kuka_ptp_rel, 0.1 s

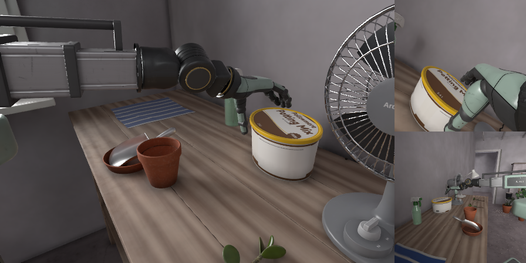R joints -31 84 74 72 23 -25 -26, 639 417 162, 30 27 -91, 68 62 40, 96, tips 15 -10 124, 21 106 124, 4 106 125, -12 107 121. Torso joints 671. Camera 644 -182 390, -25 88 -41, 97 24 -6

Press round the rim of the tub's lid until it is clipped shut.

PTP_REL {A1 0.36, A2 2.44, A3 -3.4, A4 -3.4, A5 -1.29, A6 -4.09, A7 1.31}
